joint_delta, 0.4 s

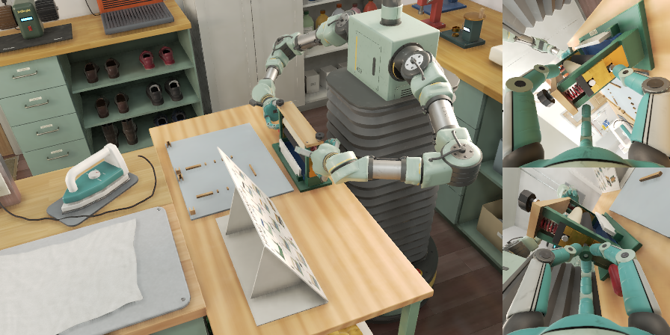R joints 42 58 -74 110 -23 44 -127, 384 -83 978, 4 100 0, -1 0 -100, 16, tips 0 -16 146, 13 7 146, -14 8 146. L joints 50 71 -57 107 -61 75 80, 396 218 1030, -7 -90 -42, 3 42 -91, 89, tips 0 52 147, 45 -26 147, -45 -26 147. Torso joints 400. Base. Camera 894 1306 1875, -21 -78 -59, -94 32 -9

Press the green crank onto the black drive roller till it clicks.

R499503501499500505498484t500506497i493496496m508495496 L500500500500500500500501t500500500i500500500m500500500 B500500500
